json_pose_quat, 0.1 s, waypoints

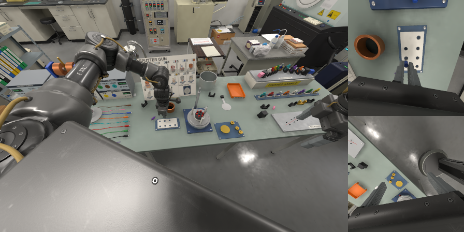R 480 -310 1181, 0 0 -100, -100 0 0, 110. L 482 262 928, 0 0 -100, -96 -27 0, 11. Base. Camera 115 30 1547, 51 23 -82, 41 -91 0
{"right": {"position": [0.480, -0.310, 1.181], "rotation": [0.001, -0.708, 0.706, -0.001], "gripper": 0.110}, "left": {"position": [0.482, 0.262, 0.928], "rotation": [0.001, 0.797, -0.604, 0.003], "gripper": 0.011}, "base": [0.000, 0.000, 0.000]}

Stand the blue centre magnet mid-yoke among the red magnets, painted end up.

{"right": {"position": [0.480, -0.311, 1.181], "rotation": [0.002, -0.709, 0.705, 0.001]}, "left": {"position": [0.489, 0.247, 0.942], "rotation": [0.001, 0.794, -0.608, 0.001], "gripper": 0.009}}
